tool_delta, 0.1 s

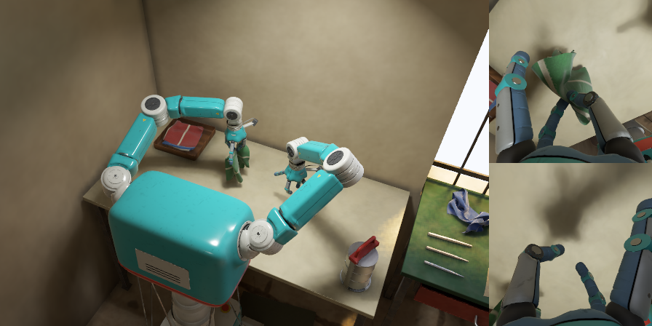R 194 1331 1185, 0 100 -1, -71 -1 -70, 27, tips 0 -21 123, 97 0 108, 0 20 123, -96 0 109. L -30 1267 1342, 5 100 5, 95 -3 -30, 0, tips 0 2 122, 75 0 122, 0 -12 122, -75 0 122. Base. Camera 1460, 0 71 71, 100 0 0

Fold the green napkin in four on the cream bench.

R500500500500500500501t500500500i500500500m500500500r500500500 L517505501497503503500t500480484i500500500m500530478r500500500 B500500500
